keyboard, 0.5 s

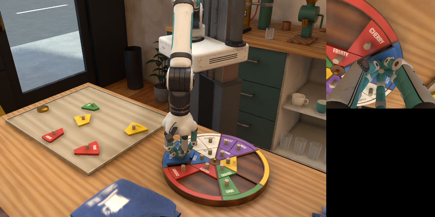R 37 580 785, -1 100 1, -29 -1 96, 7, tips 0 -11 147, 12 -3 146, 8 10 146, -7 10 147, -10 -3 146. Base. Camera 637, -1 47 88, 100 3 0

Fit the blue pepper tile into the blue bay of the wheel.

> d8 f7 i1 j7 x7
